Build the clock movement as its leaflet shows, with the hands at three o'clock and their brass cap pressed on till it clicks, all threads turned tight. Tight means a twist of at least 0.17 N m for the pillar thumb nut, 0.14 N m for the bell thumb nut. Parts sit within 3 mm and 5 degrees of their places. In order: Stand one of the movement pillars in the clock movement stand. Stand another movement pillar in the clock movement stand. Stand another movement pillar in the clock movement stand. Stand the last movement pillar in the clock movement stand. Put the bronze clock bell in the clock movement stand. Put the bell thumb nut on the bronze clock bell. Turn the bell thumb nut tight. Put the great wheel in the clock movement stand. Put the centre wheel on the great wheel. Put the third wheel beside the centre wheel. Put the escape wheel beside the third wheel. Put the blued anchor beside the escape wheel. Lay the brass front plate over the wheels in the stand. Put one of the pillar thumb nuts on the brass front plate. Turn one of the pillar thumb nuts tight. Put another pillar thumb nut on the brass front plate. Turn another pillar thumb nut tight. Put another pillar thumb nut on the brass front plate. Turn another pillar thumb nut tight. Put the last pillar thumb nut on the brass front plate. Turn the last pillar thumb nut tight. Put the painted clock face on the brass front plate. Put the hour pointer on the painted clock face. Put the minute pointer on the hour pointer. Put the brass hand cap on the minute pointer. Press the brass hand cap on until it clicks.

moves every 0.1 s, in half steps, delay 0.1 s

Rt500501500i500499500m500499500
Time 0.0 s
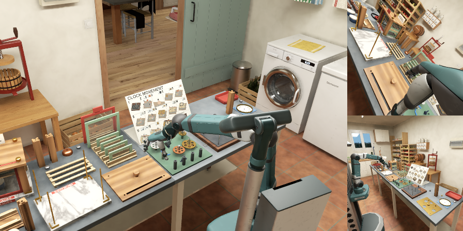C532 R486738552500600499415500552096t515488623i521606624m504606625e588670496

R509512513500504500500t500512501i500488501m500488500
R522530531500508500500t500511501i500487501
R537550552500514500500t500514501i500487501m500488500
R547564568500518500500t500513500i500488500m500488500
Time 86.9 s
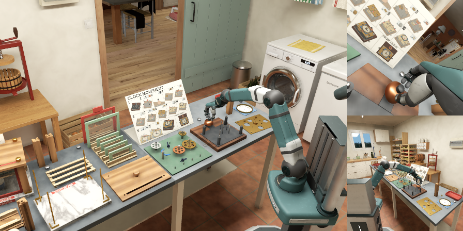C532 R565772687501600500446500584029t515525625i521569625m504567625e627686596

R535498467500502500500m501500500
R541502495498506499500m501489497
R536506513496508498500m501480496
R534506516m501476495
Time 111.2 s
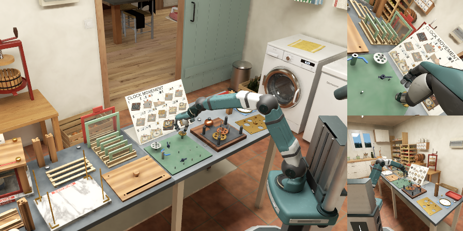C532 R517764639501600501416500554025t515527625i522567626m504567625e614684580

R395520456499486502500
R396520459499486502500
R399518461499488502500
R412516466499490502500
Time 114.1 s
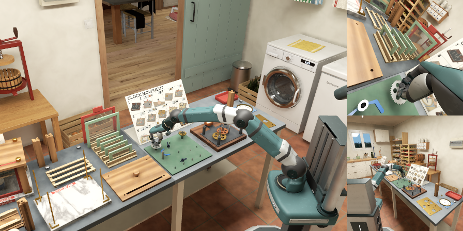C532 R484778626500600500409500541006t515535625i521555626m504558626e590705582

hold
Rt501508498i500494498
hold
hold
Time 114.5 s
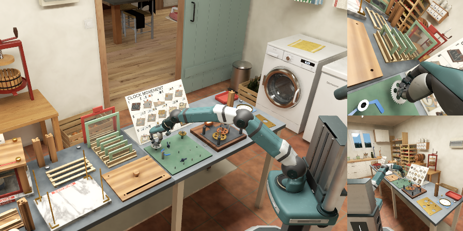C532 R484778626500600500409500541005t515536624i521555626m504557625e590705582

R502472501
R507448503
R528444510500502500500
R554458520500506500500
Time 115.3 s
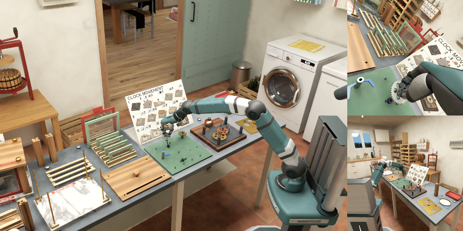C532 R502765633499600500413499549005t515536625i522555626m504558625e602692581

R612470542499516497500
R614470543499516497500
R614470543501518498500
R614470543500518500500
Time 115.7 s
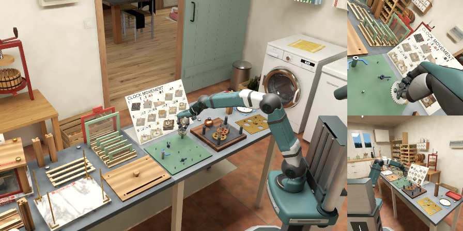C532 R524759640499600500418499558005t515536625i522555626m504558625e617681578

R614470545499520497500
R614470545499520497500
R614468545499520497500
R615468546501522498500
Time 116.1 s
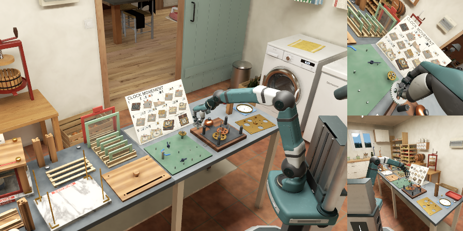C532 R547753648499600500427499569005t515536625i522555626m504558625e630675574

R615470546500522500500
R615472546500524500500
R616476544499524497500
R616486544499524497500
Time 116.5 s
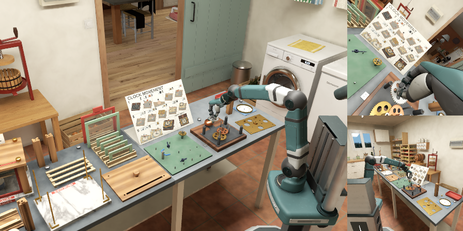C532 R569747656499600500440499580005t515536625i522555626m504558625e641672568

R612512544501524498500
R602536540501522498500
R578552532501518498500
R553562520499512497500t501509497i499498499
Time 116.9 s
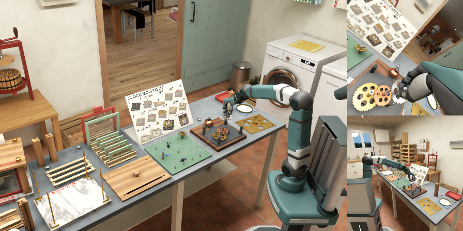C532 R589750663499600500453499588002t516537624i521551624m504558625e646671566

R527538513
Rm501495498
hold
hold
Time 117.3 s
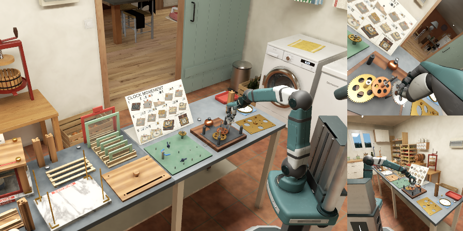C532 R594757665500600500456500590001t516539624i521551624m504559626e646671568

R500502500502494496500
R496504498505488493500
R495506496506484492500
R495506496506486492500
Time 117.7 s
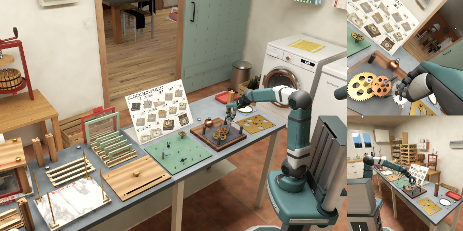C532 R594758665503600502451499587002t516538624i521551624m504559626e646671568

R497506497504490495500
R498506499t499506498i500499500m500493497
R500510500
R500512500
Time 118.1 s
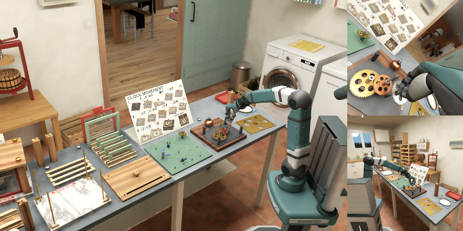C532 R593759665506600505446499584001t516538624i521551624m504559626e646671568

R500508500
hold
hold
R500526500
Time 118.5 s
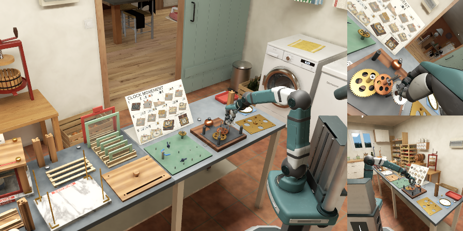C532 R593761665506600505446499584001t516538624i521551625m504559626e645671569

R500554500
R500566500t498506498i501500500
R500556500t498505498m500495498
R500534500t499502499i499500500m500499499
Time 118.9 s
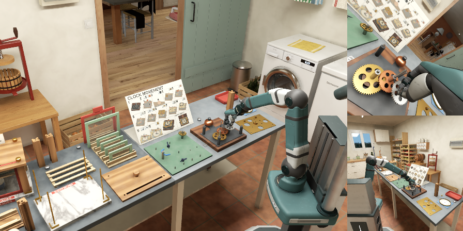C532 R593771665506600505446499584001t516538624i521551625m504558626e643672572

Rt500499500i499501500m500501500
Rt500497500i500503500m500504500
Rt500495500i500505500m500506500
Rt500490500i500515500m500510500
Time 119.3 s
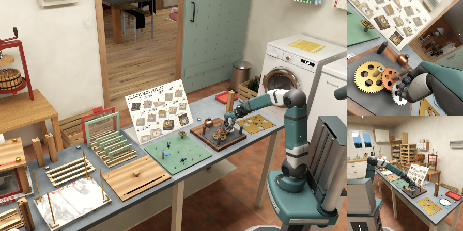C532 R593773665506600505446499584005t516536624i521553625m504559625e642673574

Rt499491500i500513500m500512500
Rt499495501i500509501m500512501
R501500503
Rm500506501
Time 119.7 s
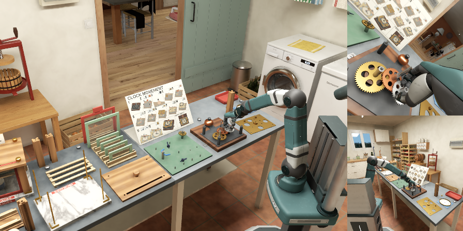C532 R593774665506600505446499584025t515527624i521566625m505568625e642673574

hold
hold
R502470501m499499501
R500440500
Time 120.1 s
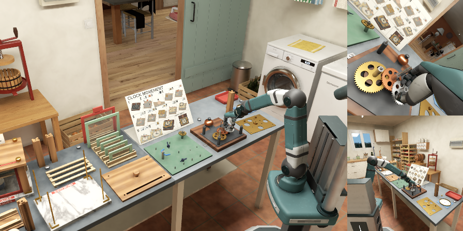C532 R593773665506600505446499584027t515527625i521566626m505573625e642673574

R500418500m499497500
R496418498t500499500i500501500m500496500
R477434497500496500500m500496499
R452454495499492502500
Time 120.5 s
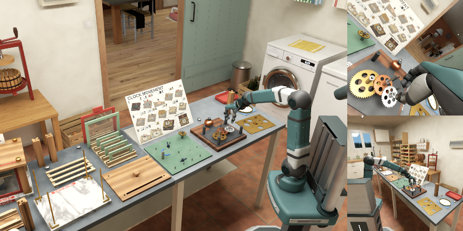C532 R593758665505600505446499584026t515527625i521567626m504570626e645671568

R420476491497488501500
R397494488497484503500
R385512485497482503500
R381528483497484503500
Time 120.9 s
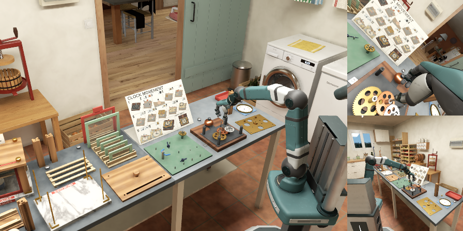C532 R576753663504600504438499579026t515526625i521567626m504568625e642672570

R381536483498484504500
R381536483498484504500
R382538482498486504500
R384540482497488503500
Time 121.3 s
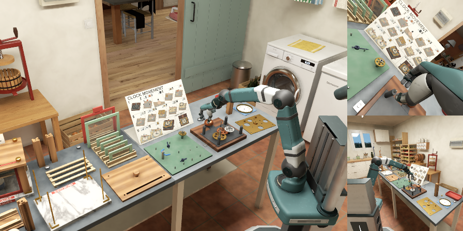C532 R553760661503600503430500571026t515526625i521567626m504568625e631676578

R384540482497488503500
R388538484498488504500
R402534486498490504500
R421528487498494504500
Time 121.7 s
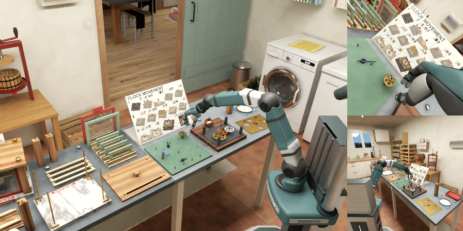C532 R530768658501600501424501565026t515526625i521567626m504568625e618684585

R454516492
hold
R496500498
hold
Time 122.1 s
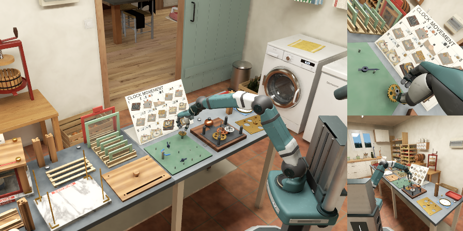C532 R523770657500600500423500564026t515526625i521567626m504568625e611689588

R498506499
R501524498500498500500
R500542496
R500536496
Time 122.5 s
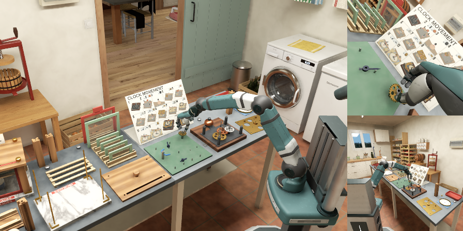C532 R522774656500600500423500563026t515526625i521567626m504568625e611689588

hold
hold
R500500500t500507500i500494500m500495500
hold
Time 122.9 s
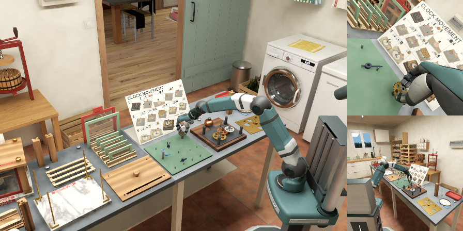C532 R522777656500600500423500563026t515526625i521567626m504568625e610690589

Ri500494499m500495500
Rt500506499i500493499m500495500
Rt500506499m500495500
Rt500506499i500496500m500495500
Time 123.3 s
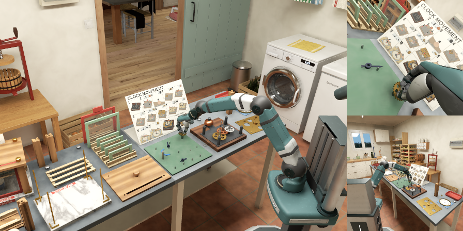C532 R522777656500600500423500563011t515534625i521559625m504561625e610690589

Rt500499500i500501500m500495500
Rt501500500i501500500m500499500
Rt501505498i500498499
Rt500508498i500496499m501500499
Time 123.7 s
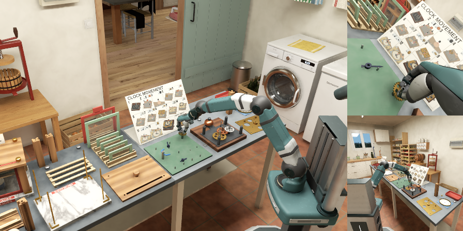C532 R522777656500600500423500563008t515535625i521558625m504558626e610690589

Rt500505498i500498499
Rt500503499
Rt500504499i500497499m500498499
hold
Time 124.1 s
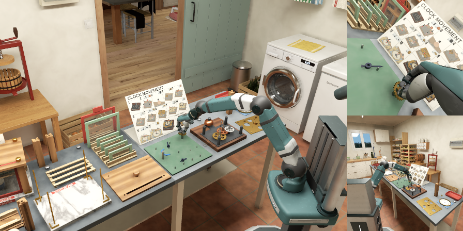C532 R522777656500600500423500563006t515537624i522558625m504559625e610690589

hold
R502474501
R506446502
R529434508502504501500
R557440515500508500500t500505498i499497499m500497499
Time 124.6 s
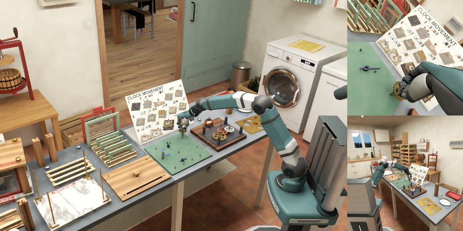C532 R523770656500600500423500563006t515537624i522558625m504559625e611689588

R580442522500512500500t500506498
R593442526500514500500i499496499
R603446529500518500500
R606452531498518499500
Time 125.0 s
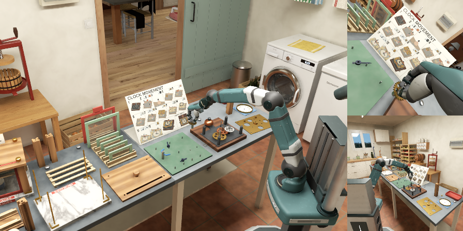C532 R540758660500600501429499570005t515537624i521558625m504558625e621682584

R610464532499518497500
R614476532499520497500
R616490533500522500500
R617500536500522500500
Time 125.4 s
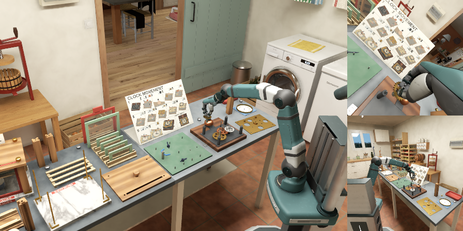C532 R561752666500600500439500579005t515537624i521557625m504558625e633676579

R619508536499522497500
R615514535499522497500
R600518530501520498500
R579518524501516498500
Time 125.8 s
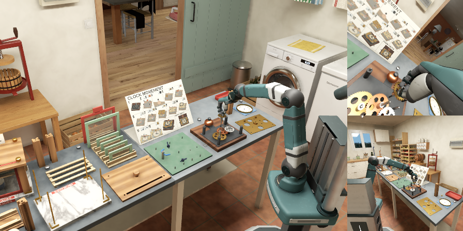C532 R584754672500600500452500588005t515537624i521557625m504558625e640673575

R548512515
hold
hold
R504500502500502500500
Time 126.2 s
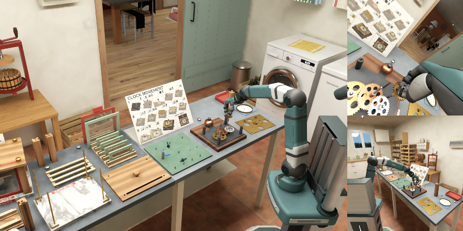C532 R592756675500600500457500590005t515537624i521557625m504558625e643673575

hold
hold
R501504498502502501500t499506499
R503508497503502503500
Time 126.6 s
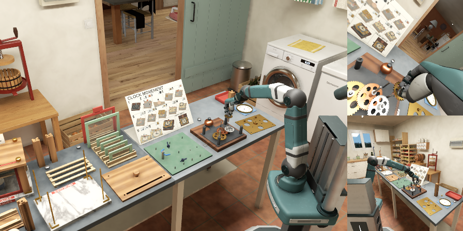C532 R592756675500600500458500591005t515537624i521557625m504558625e643673575

R503510499503502503500
R500508500
R500512500
R501514498
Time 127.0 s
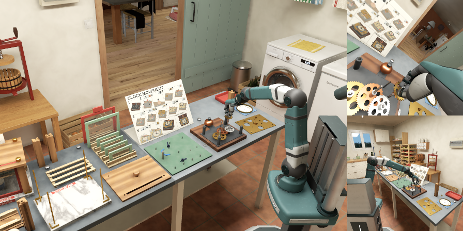C532 R592757675498600502459497591005t515537624i521557625m504558625e643673575

R500516500
hold
hold
hold
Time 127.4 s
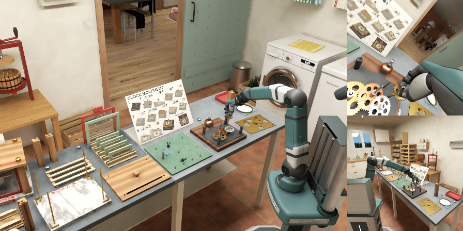C532 R592757675498600502459497591005t515537624i521557625m504558625e643673575

R500500500
R500488500
R500486500
hold
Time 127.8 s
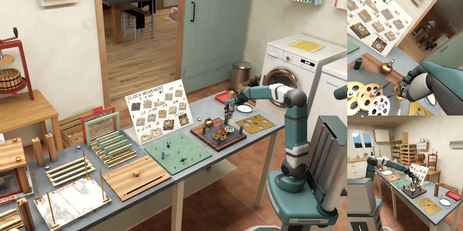C532 R592756675498600502459498591005t515537625i521557625m504558625e643673574

hold
hold
R499504502496500498500
R497508503494500498500
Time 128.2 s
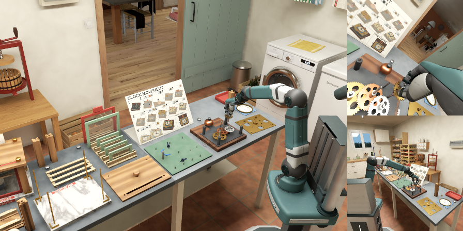C532 R592756675498600502459498591005t514537625i521557625m504558625e643673574

R497510503494500498500
R498508499
R501510498
R500514500
